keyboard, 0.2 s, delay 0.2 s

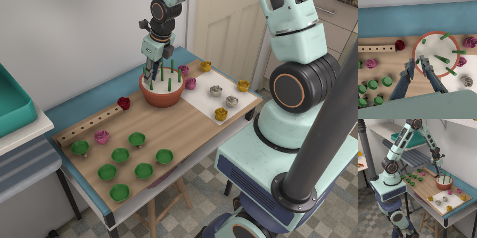R -76 659 844, -19 97 14, 55 -1 84, 20. Base. Camera 1586, 2 72 70, 100 -3 0

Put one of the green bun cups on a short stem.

> a2 r17 s10 k1 e2 l1
